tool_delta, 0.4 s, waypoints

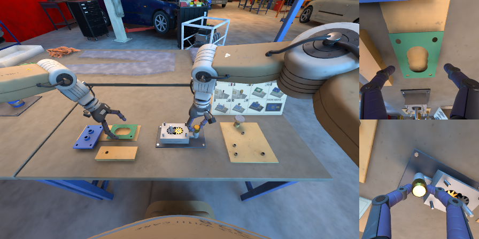R 81 439 342, 0 100 0, -92 0 -40, 23, tips 0 -20 145, 0 20 146. L -296 472 366, 35 94 0, 1 0 100, 98, tips 0 58 146, 0 -57 147. Base. Head 0 48. Camera 517, 0 75 67, 100 0 0

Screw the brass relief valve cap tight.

R500499500500500606485t500524489i500464481 L500500500500500500501t500500500i500500500
